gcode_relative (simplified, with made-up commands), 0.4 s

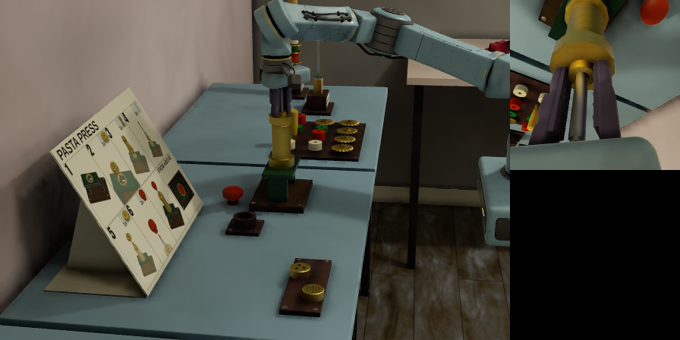R 627 31 210, 0 0 -100, 70 72 0, 21. Camera 332 1792 727, 18 -92 -34, -98 -19 -2

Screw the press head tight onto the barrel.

G91 G1 X3.1 Y-8.6 Z-0.4 A-0.1 B-0.1 C-50.4 S0.0
